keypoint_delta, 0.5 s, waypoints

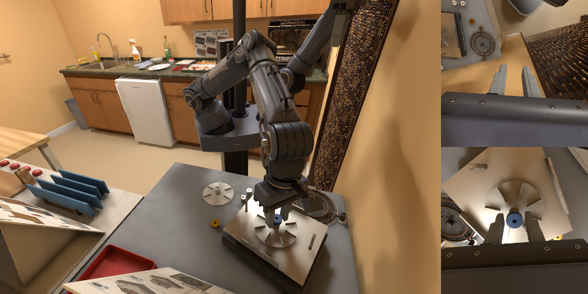R 112 428 311, 0 100 -1, -91 0 -41, 33. L 314 86 617, 0 100 0, 64 0 77, 24. Base. Camera 539, -3 56 83, 100 6 0

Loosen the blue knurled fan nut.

R500500500469500490532500512 L499500501502500497501500498 B500500500
